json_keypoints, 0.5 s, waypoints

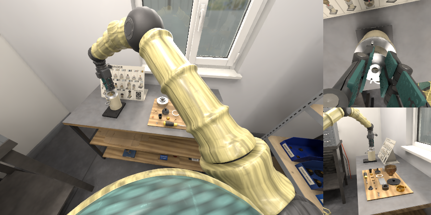R 889 177 210, 0 -1 -100, -76 -65 0, 21. Camera 129 -21 666, 69 -18 -70, -26 -97 0
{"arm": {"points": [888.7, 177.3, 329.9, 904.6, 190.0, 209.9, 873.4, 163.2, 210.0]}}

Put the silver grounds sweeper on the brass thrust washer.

{"arm": {"points": [890.6, 179.6, 323.6, 901.1, 194.9, 203.6, 882.7, 163.3, 203.5]}}
